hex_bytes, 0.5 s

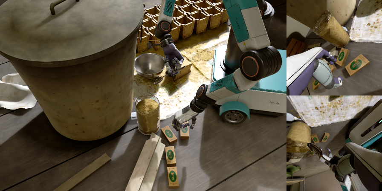R 85 926 1015, -14 9 -99, 63 77 -2, 0, tips 15 41 121, 24 53 121, 6 55 122, -8 29 64, -17 31 56. L 140 1103 839, 10 98 -15, 99 -11 -4, 50, tips 15 -15 122, 24 -80 123, 7 -80 123, -8 -31 79, -18 -32 70. Camera 1204, -3 72 69, 100 4 0

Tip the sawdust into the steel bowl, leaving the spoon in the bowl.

7FC8037FF7FF7FF800FFF8008008008008008008008008008008008008008008007D18007B08017FF808757800800800800800800800800800800800800800800800
